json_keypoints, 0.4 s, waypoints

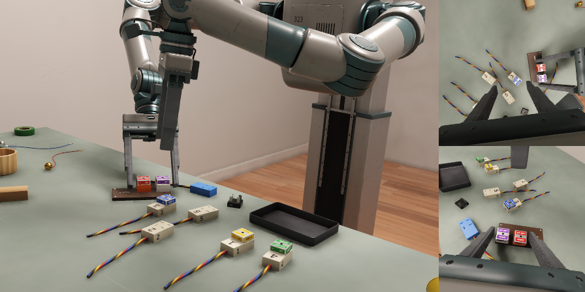R 702 26 29, 31 57 -76, 88 -48 0, 90. L 751 135 159, 9 -5 -99, -49 -87 0, 76. Camera 1268 854 376, -66 -71 -25, -74 67 5
{"right": {"points": [664.7, -42.2, 120.4, 653.5, 52.2, 28.7, 750.2, -0.8, 28.5]}, "left": {"points": [740.5, 140.9, 278.8, 727.3, 93.0, 159.4, 775.0, 176.8, 159.5]}}

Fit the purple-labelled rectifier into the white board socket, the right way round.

{"right": {"points": [664.2, -41.5, 120.7, 664.9, 46.1, 28.6, 738.2, 6.0, 28.9]}, "left": {"points": [740.7, 140.7, 278.8, 727.3, 93.0, 159.3, 775.0, 176.7, 159.4]}}
